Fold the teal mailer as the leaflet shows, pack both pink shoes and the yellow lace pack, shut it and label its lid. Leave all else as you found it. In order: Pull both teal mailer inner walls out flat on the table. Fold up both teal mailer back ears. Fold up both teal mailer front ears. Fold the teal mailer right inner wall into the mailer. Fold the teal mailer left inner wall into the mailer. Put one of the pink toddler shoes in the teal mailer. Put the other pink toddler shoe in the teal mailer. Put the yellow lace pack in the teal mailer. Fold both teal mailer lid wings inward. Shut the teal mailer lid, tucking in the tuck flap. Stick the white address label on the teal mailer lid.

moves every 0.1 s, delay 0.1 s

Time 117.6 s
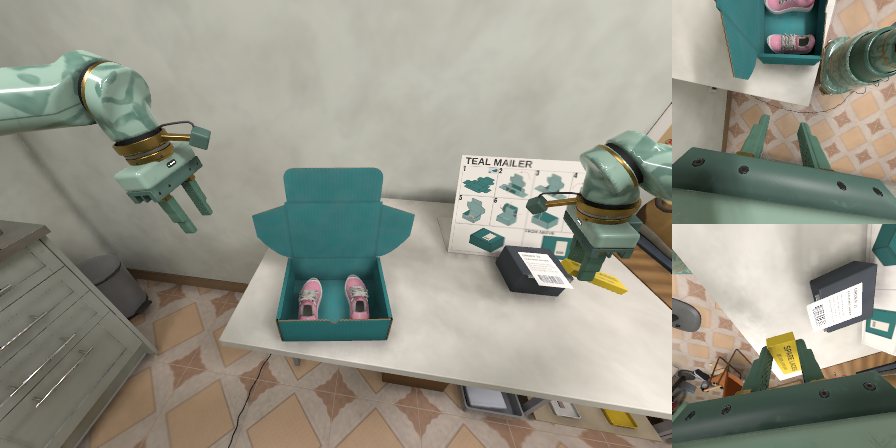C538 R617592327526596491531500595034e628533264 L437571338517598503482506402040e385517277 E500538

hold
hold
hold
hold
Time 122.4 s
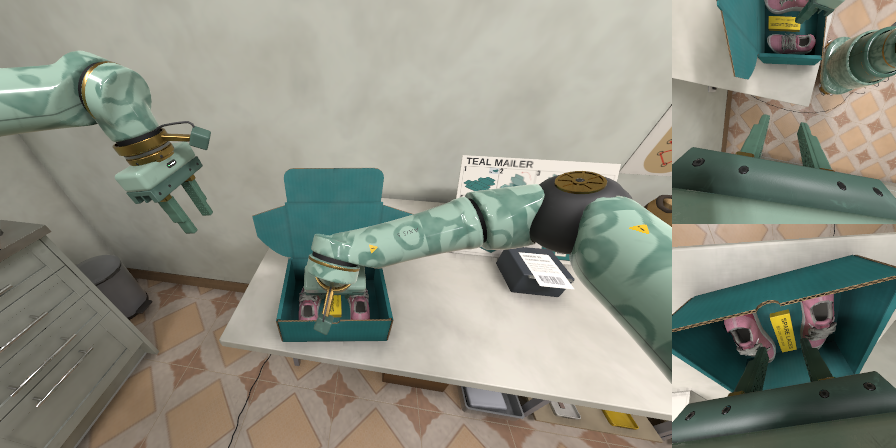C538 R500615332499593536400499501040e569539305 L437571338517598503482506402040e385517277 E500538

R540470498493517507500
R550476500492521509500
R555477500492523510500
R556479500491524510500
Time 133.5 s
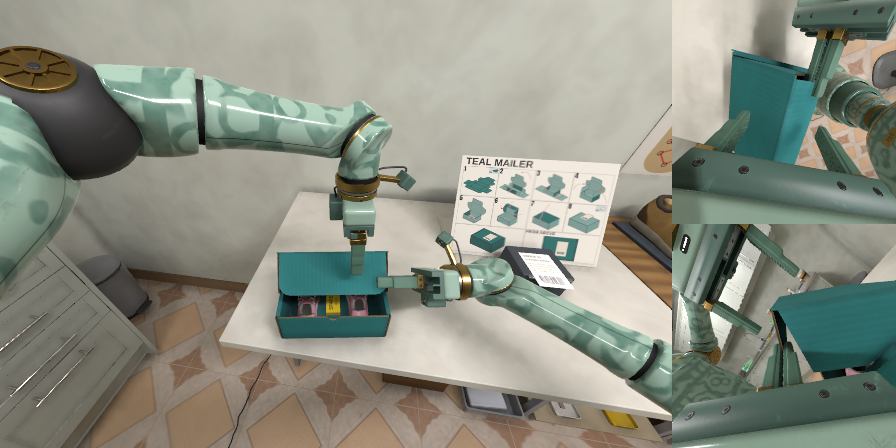C538 R519595323400499499499571570002e615586265 L509590332500600495501495400091e447518301 E500538

L499521499
R500499499501500499510
R500499499
hold
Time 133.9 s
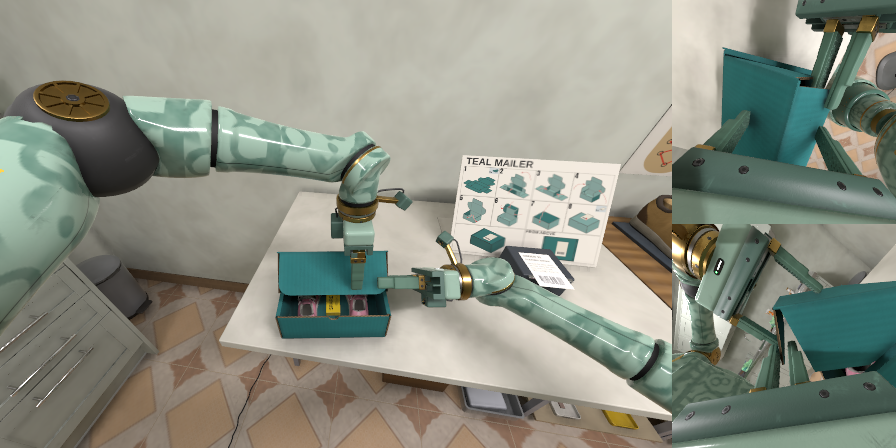C538 R519595323400500499499571571012e615586265 L509595332500600496501496400091e447521302 E500538

R500500500
R507500500
R527499501
R541501506504500497500
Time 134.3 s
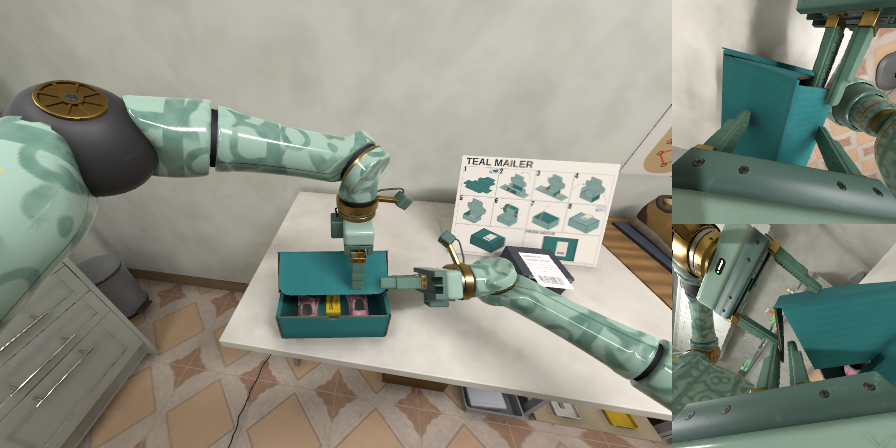C538 R524595323400500499499571571012e618584263 L509595331500600495501495400091e447521302 E500538

R536506518516499486500
R524511531527498475500
R516514540532498469500
R512514544533498469488
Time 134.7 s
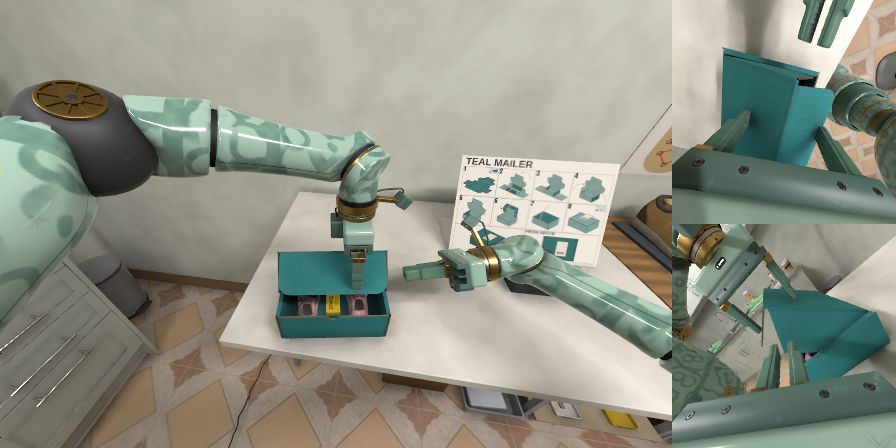C538 R535599334405530502515541590012e619576268 L509595331500600495501495400091e447521302 E500538

R507514547532499471500
R498513548526499476500
R482513547514500486500
R468513546505500495500
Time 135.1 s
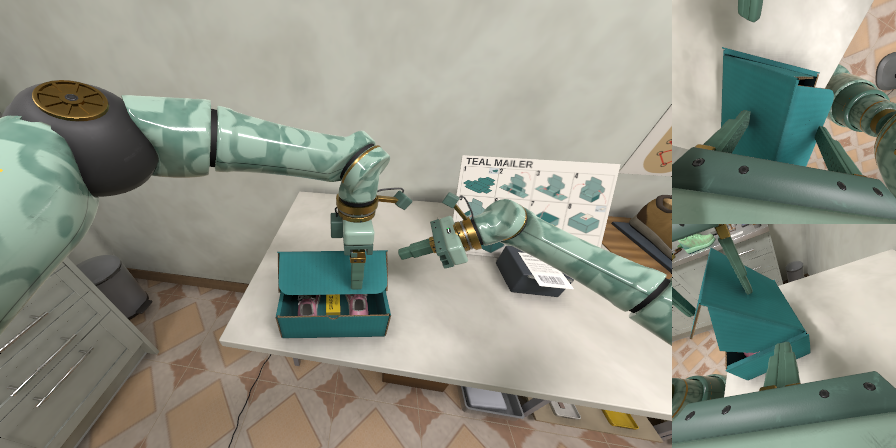C538 R534605354419557515519501598000e611571281 L509595332500600496501496400091e446521302 E500538

R462515544
R466520537
R477531521
R488541506
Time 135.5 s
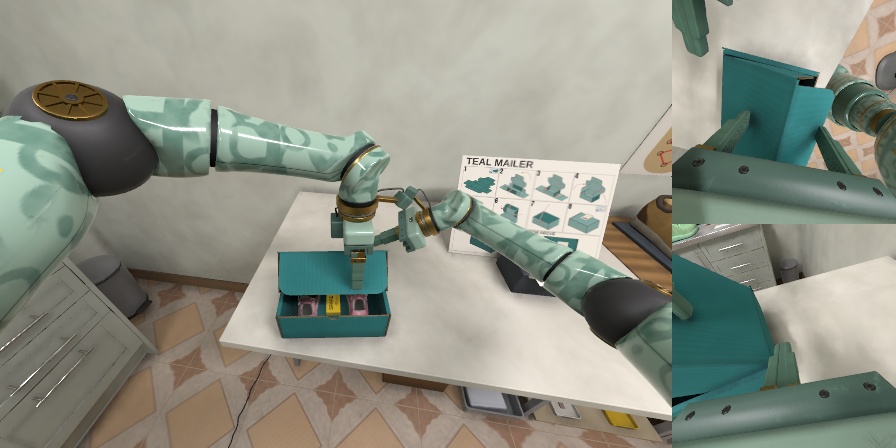C538 R522614369419557515519500598000e591574293 L509595331500600495501495400091e447521301 E500538

R495543499
R497536495
R498525489
R499514487
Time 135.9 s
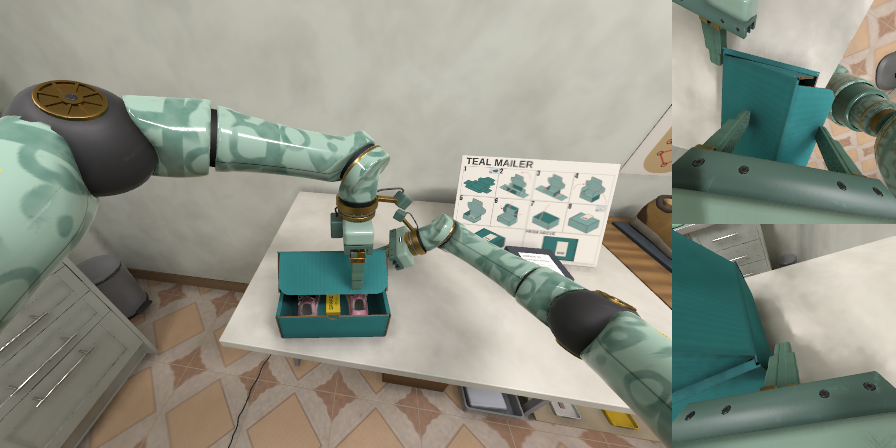C538 R520630367419557516519500598000e587581292 L509595331500600495501495400092e447521302 E500538

R500505491
R499502496
hold
hold
R499500498 L497507503512501500500
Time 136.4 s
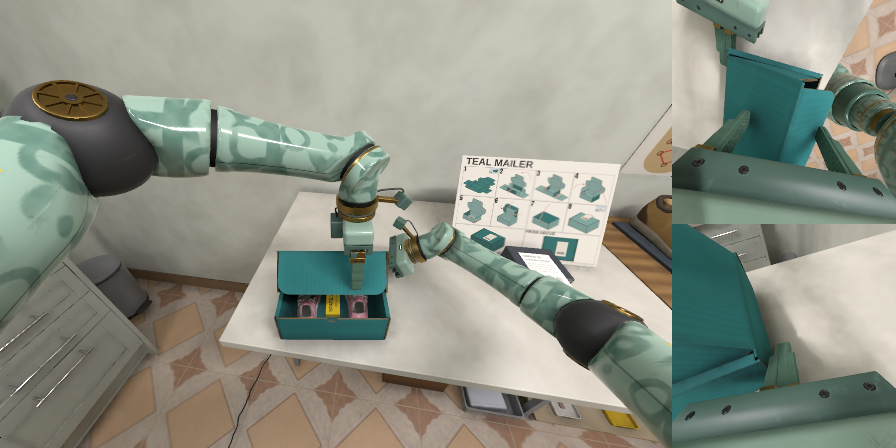C538 R520631365419557516520500598000e589582290 L509595331500600495501495400092e447521302 E500538

L496513505523501501500
L496515502528501501500
L498515499529500500480
L500515498526500500500
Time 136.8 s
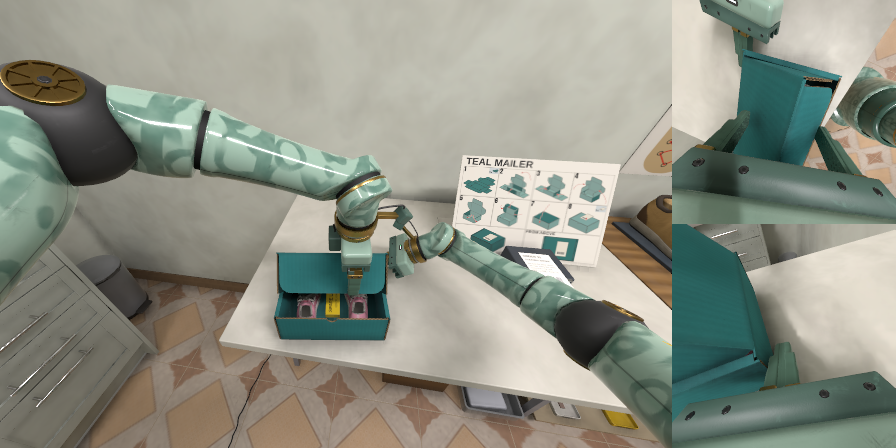C538 R520631365419557516519500598000e589582290 L507600333499596527500527404091e445515300 E500538

L500515495522500500490
L500517494519500501490
L499518494516500501490
L499518494513500500490
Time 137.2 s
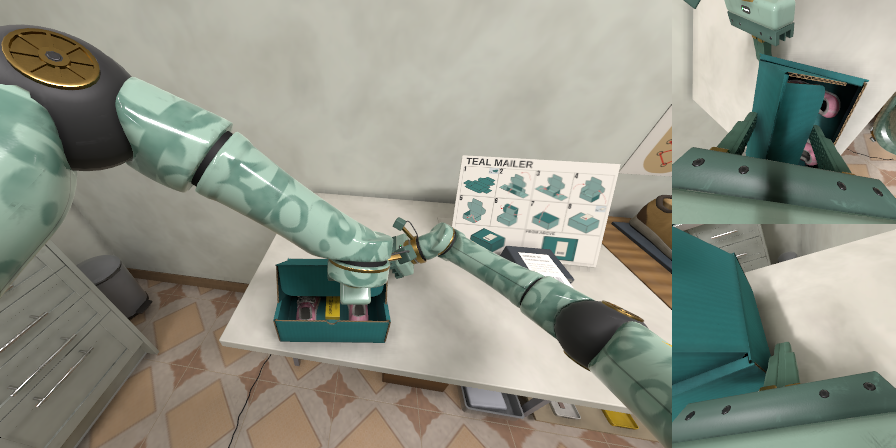C538 R520631365419557516519500598000e589582290 L508606332500581558499558419073e455513297 E500538

L499517495511499500500
L499514495507499500500e511515503
L499511495499499501490e498514506
L499504494484499501500
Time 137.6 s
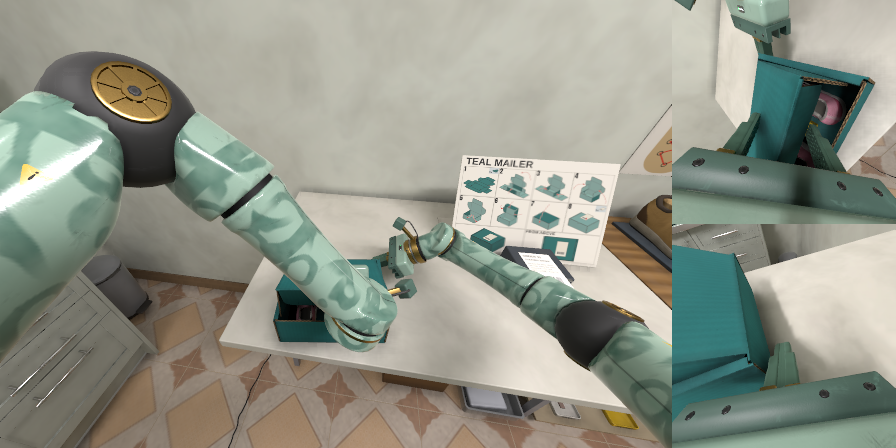C538 R520631365419557516520500598000e589582290 L508612329501572570500570428058e460518298 E500538

L499498493470499500500
L500496490464499499500
L501496488464500498539
L502498485470500498500
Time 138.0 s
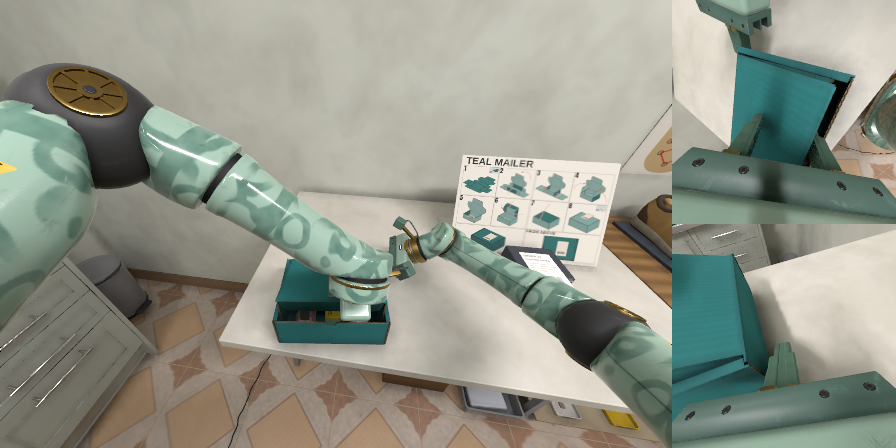C538 R520631365419557516520500598000e589582290 L508611326499593536500536407058e447519301 E500538

R503497500 L501502485478500499500
R518486503500501500500 L501506490486500499500
R536474506500502500530 L500511493492500500500
R547469503497504502500 L500513496496500500500
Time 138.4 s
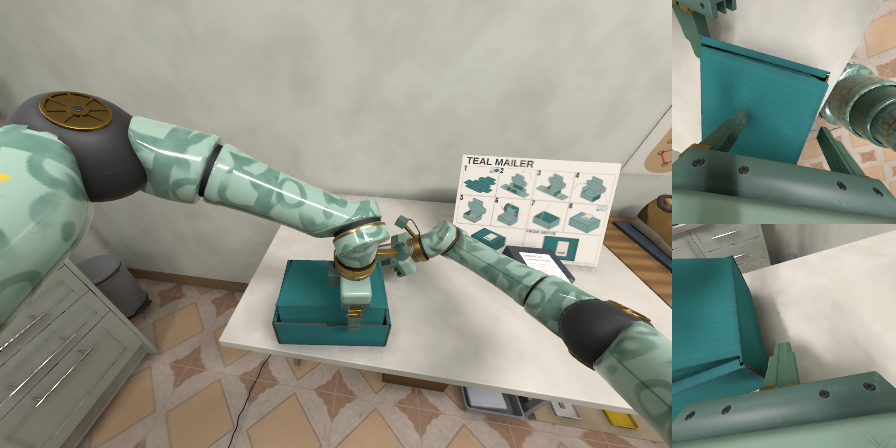C538 R525627366420557517521500598000e594579289 L508612321500600510499510400097e445524303 E500538

R550470497494507505500 L500513497
R553474488490512509500 L500511498
R556477480485517512500 L500508498
R558478476483519514500 L500507499
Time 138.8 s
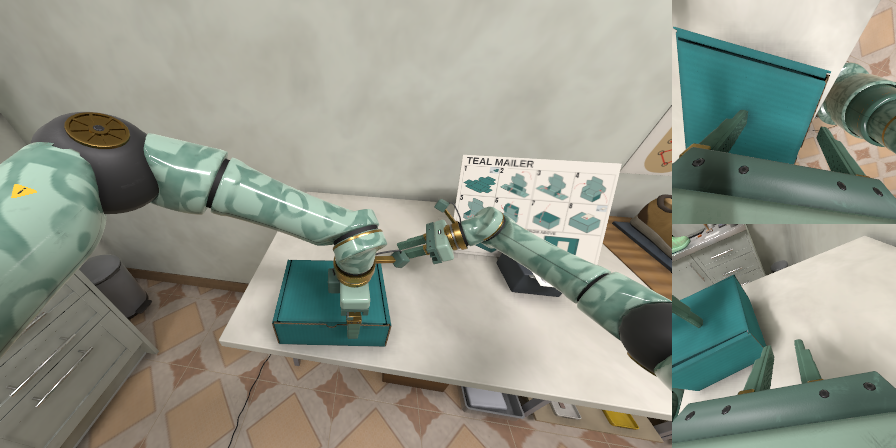C538 R547615363418552523534513593030e611575279 L508617321500600508499508400097e445527303 E500538

R558478476483519515500 L500506499
R558478476483519515500 L500505499
R559479477483519515500
R559481478483519515500
